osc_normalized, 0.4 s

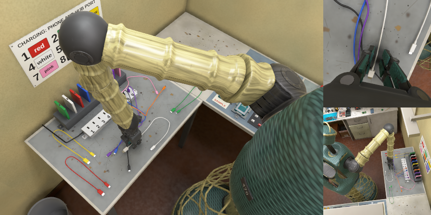R 459 -385 22, -9 -7 -99, -58 82 0, 24. Camera 506 108 1117, -17 -51 -84, -98 20 7

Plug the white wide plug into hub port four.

[0.031, 0.020, -0.002, 0.007, -0.009, 0.002, 0.58]
